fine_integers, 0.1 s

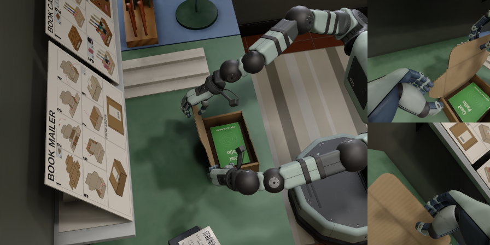R 693 -12 271, 18 3 -98, 98 -1 18, 25, tips 12 21 104, 18 58 105, 4 58 105, -11 58 102. L 644 183 230, -34 -65 -68, -94 15 32, 33, tips 13 -17 104, 18 -62 105, 3 -63 105, -11 -63 102. Base. Camera 833 936 1653, -6 -55 -83, -98 21 -7
69285,-1224,27085,21473,21350,2271,2457,1221,2085,10427,1774,5801,10487,379,5801,10477,-1054,5844,10210,64408,18314,23025,16344,-16737,3213,3278,1274,-1688,10443,1789,-6195,10513,346,-6257,10548,-1056,-6322,10218,0,0,0

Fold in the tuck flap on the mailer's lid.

69200,-1175,27160,21473,21354,2268,2479,1221,2054,10431,1765,5797,10469,380,5809,10474,-1056,5837,10213,64408,18318,23027,16348,-16740,3207,3299,1277,-1657,10447,1817,-6247,10526,347,-6217,10526,-1059,-6312,10214,5,-18,-1
